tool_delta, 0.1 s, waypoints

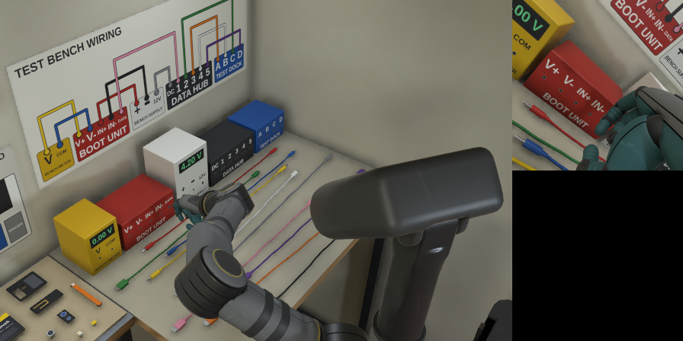R -150 912 987, -21 96 16, -66 -27 70, 7, tips 14 26 90, 15 53 92, 5 37 62. Base. Camera 995, 1 61 80, 100 -2 0

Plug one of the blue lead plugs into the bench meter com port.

R498512536536503483501t500499500i500500500m500500500 B500501500
